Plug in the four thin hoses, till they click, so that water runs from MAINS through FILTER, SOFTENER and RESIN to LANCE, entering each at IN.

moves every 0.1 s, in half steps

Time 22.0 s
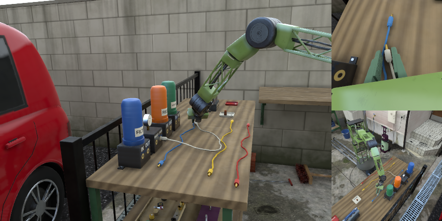C514 R542621650497563578600500503024e604497549

R510508501
R514504502
R512502501
R506506500
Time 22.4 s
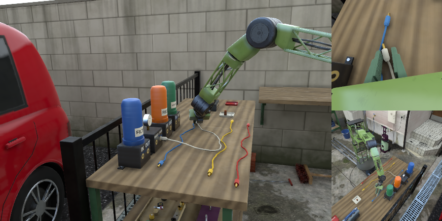C514 R544622650497562578600500504024e605497550

R502512501
R500510500
R500504500
R500502500
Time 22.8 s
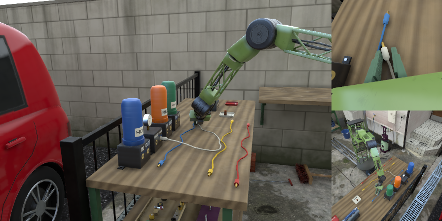C514 R545624650497562578600500503024e605498550

R500502500500500500476
R500502500
hold
hold
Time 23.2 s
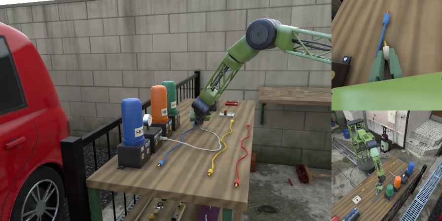C514 R545624650497562578600500503014e604498550

hold
hold
hold
hold
